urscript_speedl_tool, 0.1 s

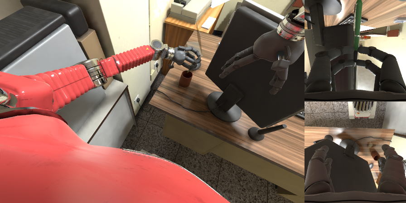R 301 324 276, 0 100 0, -91 0 42, 126, tips 18 -74 147, 18 74 147, -18 74 147, -18 -74 147. L 242 490 541, 96 26 1, -1 0 100, 6, tips 18 12 130, 18 -10 130, -18 -10 130, -18 10 130. Camera 690, 0 86 51, 100 0 0

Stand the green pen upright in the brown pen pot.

speedl(in_tool([0.000, 0.000, 0.000, 0.00, 0.00, 0.00]), a=5) # right
rq_move(0) # right
set_thumb([0.000, 0.000, 0.000]) # right
set_index([0.000, 0.000, 0.000]) # right
set_middle([0.000, 0.000, 0.000]) # right
set_ring([0.000, 0.000, 0.000]) # right
speedl(in_tool([0.111, 0.002, 0.030, 0.00, 0.00, 0.00]), a=5) # left
rq_move(248) # left
set_thumb([0.000, 0.000, 0.000]) # left
set_index([0.000, 0.000, 0.000]) # left
set_middle([0.000, 0.000, 0.000]) # left
set_ring([0.000, 0.000, 0.000]) # left
